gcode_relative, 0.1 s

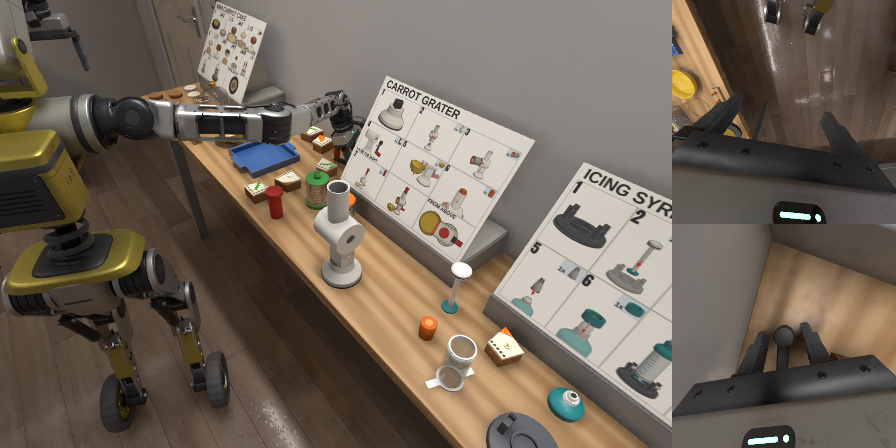R 206 -775 870, -17 -25 -95, -83 57 0, 46. L 342 -2 1195, 0 0 -100, 0 100 0, 110. Base. Camera -823 -462 1558, 72 -18 -67, -24 -97 0

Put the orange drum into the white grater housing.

T1 G91 G1 X0.0 Y0.0 Z0.0 A0.0 B0.0 C0.0 S6.2
